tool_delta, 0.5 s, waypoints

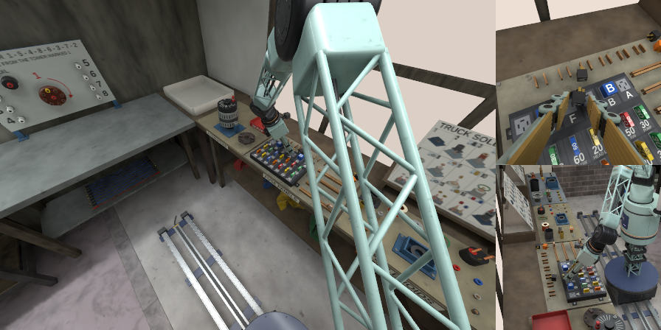R 231 659 725, 50 86 13, 25 0 -97, 42. Base. Camera 711, 0 74 67, 100 0 0

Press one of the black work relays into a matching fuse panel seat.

R498500503500500499458 B500500500
